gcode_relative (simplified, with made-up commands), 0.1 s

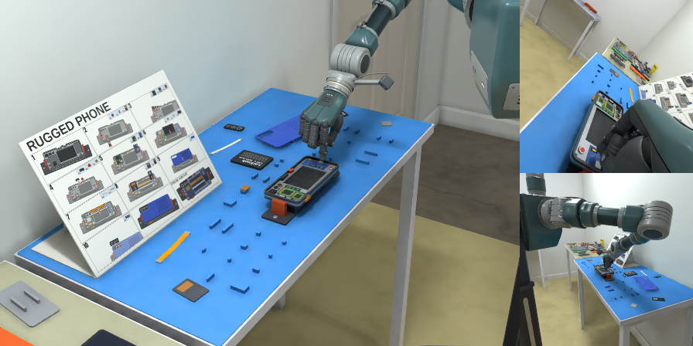R 384 -124 67, 11 19 -98, 51 83 22, 0, tips 21 44 80, 17 48 125, 6 44 74, -10 40 66, -22 39 60. Base. Camera 423 1212 799, 6 -86 -50, -100 -6 -3

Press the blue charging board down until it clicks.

G91 G1 X3.3 Y-2.4 Z-1.0
